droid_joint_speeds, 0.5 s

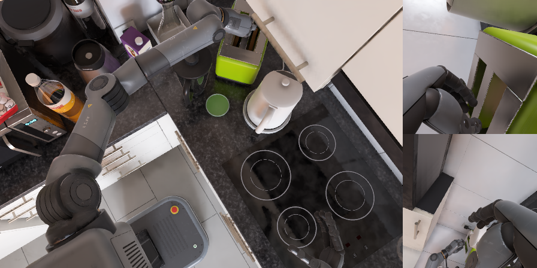R joints -1 17 7 108 -81 62 -147, 496 -120 378, -9 98 16, 98 11 -17, 96, tips 17 -13 122, 29 106 124, 6 107 125, -18 107 121. L joints 37 57 -24 63 76 -40 -73, 739 515 208, 52 41 -75, -61 79 1, 18, tips 17 -30 124, 25 -64 125, 6 -64 125, -13 -40 67. Torso joints 858. Camera 317 77 1100, 11 20 -97, 86 -52 -1

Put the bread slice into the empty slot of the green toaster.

[0.00, 0.00, 0.00, 0.00, 0.00, 0.00, 0.00, 0.00, 0.000, 0.000, 0.000, 0.000, 0.000, 0.000, 0.000, 0.000, 0.000, 0.000, 0.000, 0.000, -0.14, 0.20, 0.06, 0.46, -0.16, -0.10, 0.41, 0.67, 0.000, 0.010, 0.000, 0.001, -0.010, 0.000, 0.000, -0.008, 0.000, 0.000, 0.000, 0.000, 0.000]
